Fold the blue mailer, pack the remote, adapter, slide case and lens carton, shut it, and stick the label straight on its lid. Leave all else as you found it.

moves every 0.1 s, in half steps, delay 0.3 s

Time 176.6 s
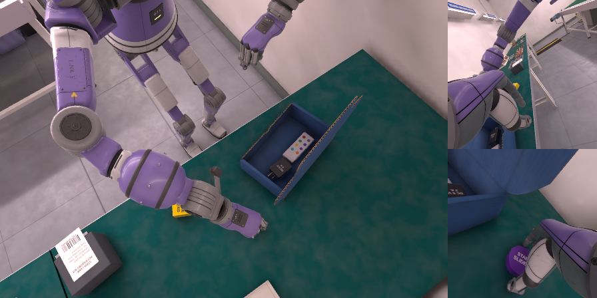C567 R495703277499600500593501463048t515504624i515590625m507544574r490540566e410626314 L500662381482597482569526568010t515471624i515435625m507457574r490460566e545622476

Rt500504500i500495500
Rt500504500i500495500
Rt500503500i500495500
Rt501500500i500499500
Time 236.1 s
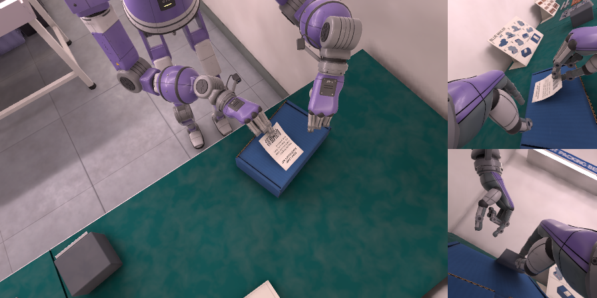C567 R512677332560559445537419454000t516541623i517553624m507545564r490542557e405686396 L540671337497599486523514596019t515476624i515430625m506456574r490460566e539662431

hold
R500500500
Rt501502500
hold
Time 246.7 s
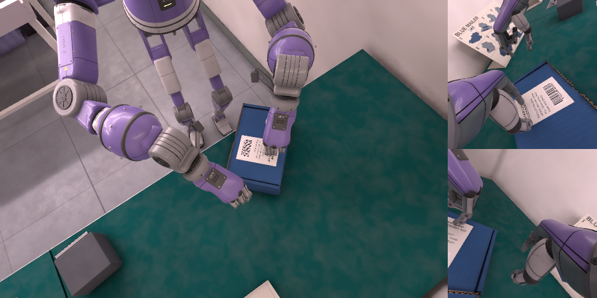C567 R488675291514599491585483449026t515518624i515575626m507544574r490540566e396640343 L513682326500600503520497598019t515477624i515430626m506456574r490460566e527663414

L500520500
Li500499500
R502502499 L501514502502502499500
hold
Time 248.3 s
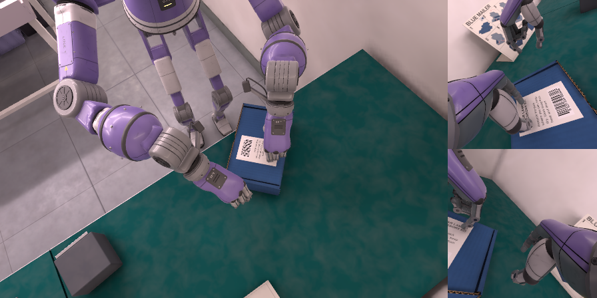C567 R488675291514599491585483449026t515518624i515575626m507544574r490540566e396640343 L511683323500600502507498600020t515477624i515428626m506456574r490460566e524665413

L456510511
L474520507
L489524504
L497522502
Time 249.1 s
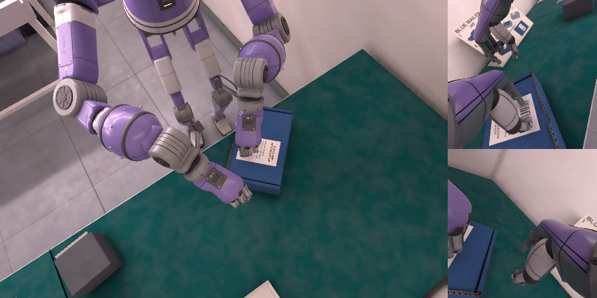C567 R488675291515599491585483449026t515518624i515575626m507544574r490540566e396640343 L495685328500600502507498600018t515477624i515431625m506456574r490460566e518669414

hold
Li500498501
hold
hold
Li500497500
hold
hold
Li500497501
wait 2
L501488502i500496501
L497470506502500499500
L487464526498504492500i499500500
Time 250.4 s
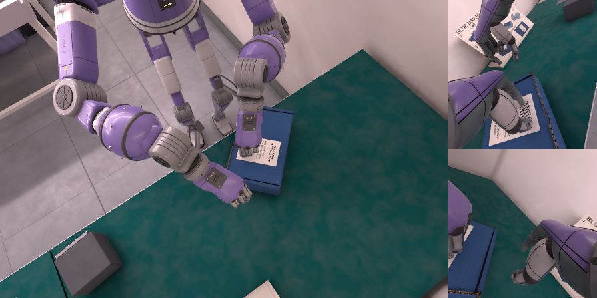C567 R488675291515599491585483449026t515518624i515575626m507544574r490540566e396640343 L495685327500600502507498600018t515477624i515431625m506456574r490460566e518669414

L473474550496508484500i499502499
L465486565494510481500i500502499
L463494573493512479500
L466508574495512478500i500501500
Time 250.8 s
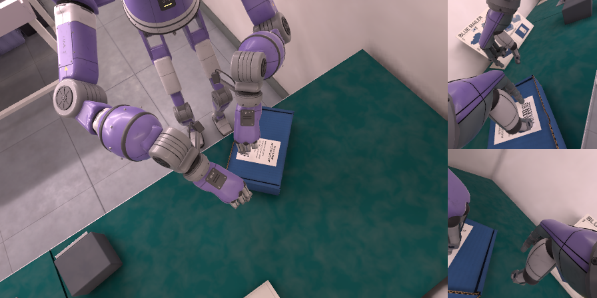C567 R488675291515599491585483449026t515518624i515575626m507544574r490540566e396640343 L494680330503600501508498600020t515477624i515428626m506456574r490460566e519669413

L470522569497510479500
L477538565499510478500
L484552557499510478500
L499560535499508487500
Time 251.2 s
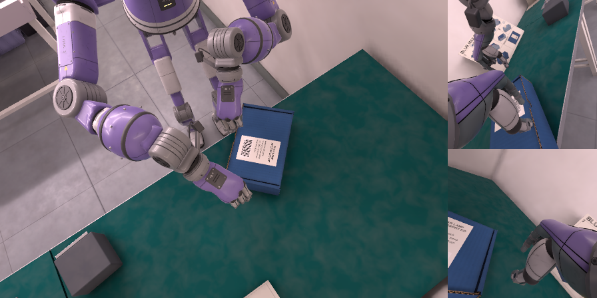C567 R488675291515599491585483449026t515518624i515575626m507544574r490540566e396640343 L487678343517599496515502599019t515477624i515430625m506456574r490460566e520672421

L517558514499504494500
L530540500
L533520493500502500500
L537508496500508500500
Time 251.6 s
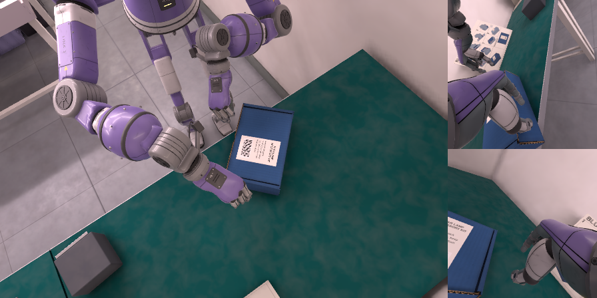C567 R488675291515599491585483449026t515518624i515575626m507544574r490540566e396640343 L484689357532594492523500597019t515477624i515430625m506456574r490460566e521676431

L539502501500514500500
L544500501500518500500
L546500500500520500500
L545500498500520500500
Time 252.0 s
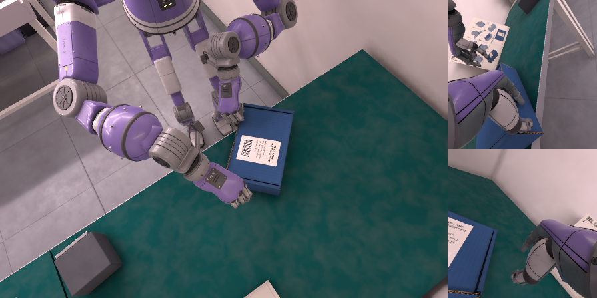C567 R488675291515599491585483449026t515518624i515575626m507544574r490540566e396640343 L490695356533594491526500596019t516477624i515430625m506456574r490460566e527675438

L546500497500520500500
L545500495500518500500
L546500493500518500500
L544500492500520500500
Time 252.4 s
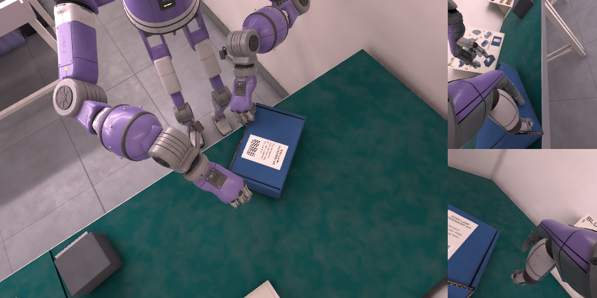C567 R488675291515599491585483449026t515518624i515575626m507544574r490540566e396640343 L500695356532594486540500592018t516477624i515430625m506456574r490460566e536669444

L544498489500520500500
L540498489500516500500
L532500491500512500500
L519500496500508500500
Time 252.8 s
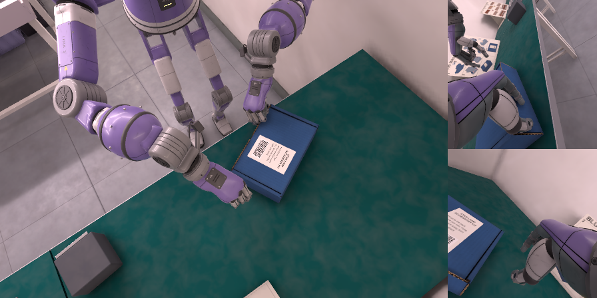C567 R488675291515599491585483449026t515518624i515575626m507544574r490540566e396640343 L508695355530594482551500586018t516477624i515430625m506456574r490460566e544661448

L506500499i500499500
hold
hold
R495496498t500498500i500503500 L491496505t499503500i499497500
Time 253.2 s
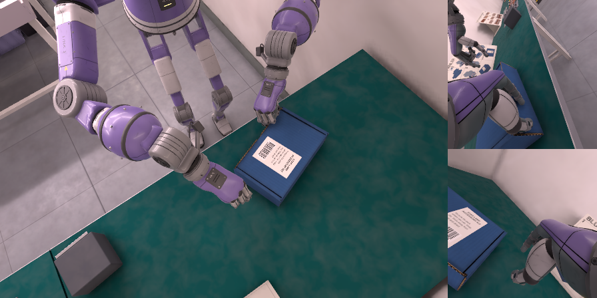C567 R488675291515599491585483449026t515518624i515575626m507544574r490540566e396640343 L516695354527594479561500579018t515476624i515430625m506456574r490460566e548657449

R488494500t500492500i500508500 L481492511t499510500i499490500
R484490500t500487500i500513500 L472490516t500515500i500486500
R482490501t500483500i500516500 L470486517499498503500t500517500i500484500
R482488501t500482500i500517500 L471476514500494504500t500517500i500484500
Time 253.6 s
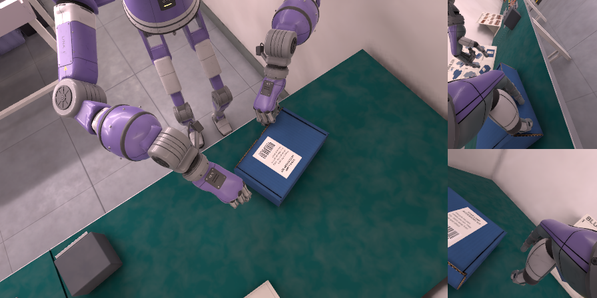C567 R488675291514599491585483449028t515517624i515577626m507544574r490540566e395640343 L515694354527594479561500579021t515478624i515428625m506456574r490460566e548657449

R479488500t500483498i500516498 L473466508501490506500t500517500i500484500
R478486501t500488498i500510497 L471458505502488508500t501516498i501485498
R475484500t500494499 L472454504502486508500i501491498
R475484500 L472452504502484508500t500505499
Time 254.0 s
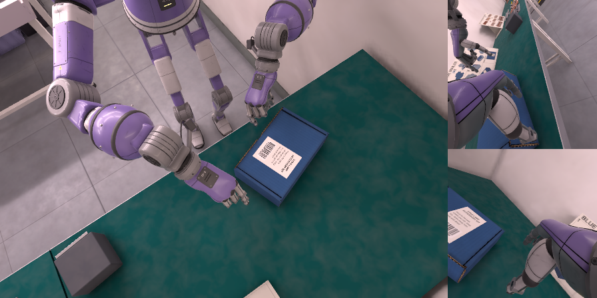C567 R484672291515599491585483449060t515496625i515599626m507544574r490540566e392639343 L508690357526594480559501581053t515499625i514407626m506456574r490460566e547658449

R476484497 L471452502503482510500
R477486499 L472454504503484510500
R479486500 L474456503502486508500
R482488501 L476458502502486508500
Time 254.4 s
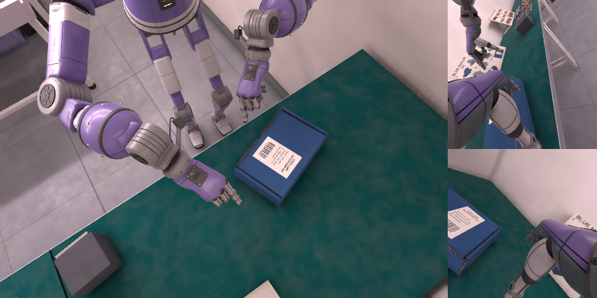C567 R478669291515599491585483449070t515488623i515601625m507544574r490540566e387638343 L502680358522596484549504587071t515512623i515397625m506456574r490460566e545659444

R481488499 L479460503502486508500
R484490500 L483468503501488506500
R488492500 L485474502500492504500
R488494500e488490500 L487478501500494504500
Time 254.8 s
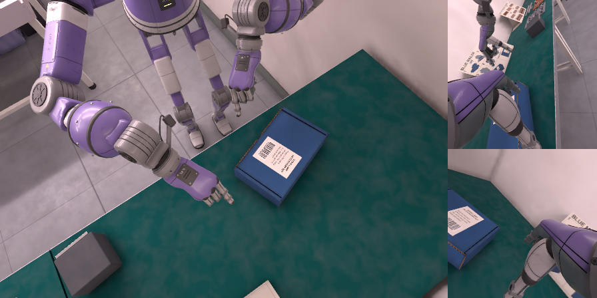C567 R474666291515599491585483449070t515488623i515601625m507544574r490540566e383637343 L496670359517598487538505592071t515512623i515396624m506456574r490460566e543660436

R490494499 L489484501502494503500
L494490501
hold
hold
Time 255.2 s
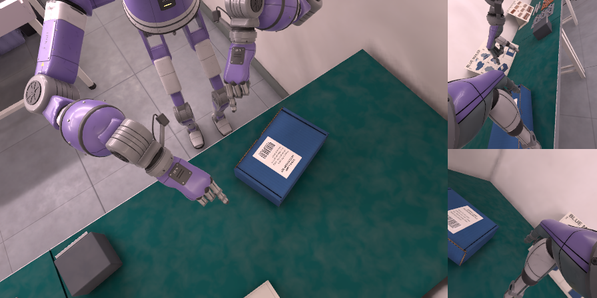C567 R471664291514599491585483449070t515488623i515601625m507544574r490540566e380635343 L493665359514598489532506594071t515512623i515396624m506456574r490460566e541660430

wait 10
R498500501
hold
R500500500
hold
hold
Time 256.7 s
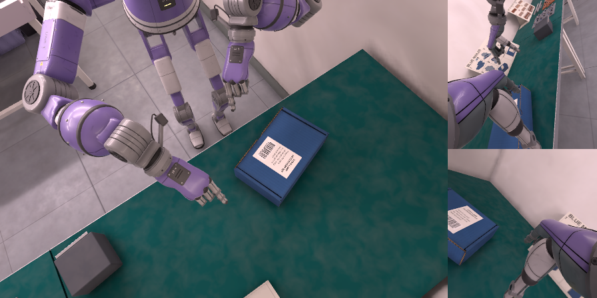C567 R471664291515599491585483449070t515488623i515601625m507544574r490540566e380635343 L492664360514599489531506595071t515512623i515396624m506456574r490460566e540660428

hold
hold
hold
hold
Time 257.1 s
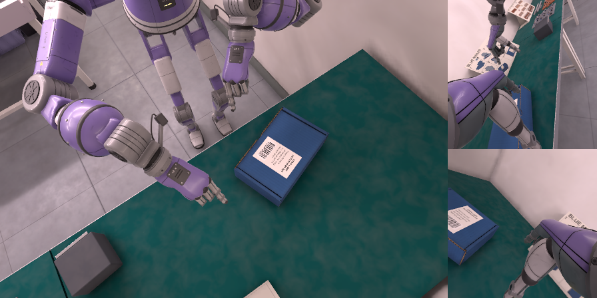C567 R471664291515599491585483449070t515488623i515601625m507544574r490540566e380635343 L492664360514599489531506595071t515512623i515396624m506456574r490460566e540660428

hold
hold
hold
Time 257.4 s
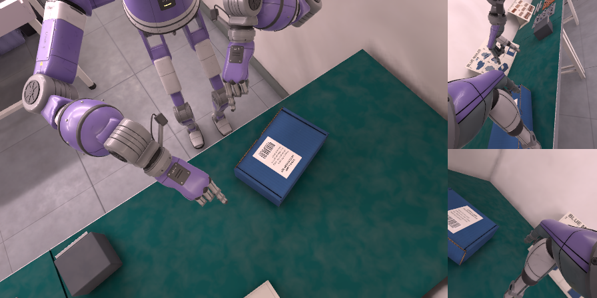C567 R471664291515599491585483449070t515488623i515601625m507544574r490540566e380635343 L492664360514599489531506595071t515512623i515396624m506456574r490460566e540660428

hold
hold
hold
hold
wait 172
done
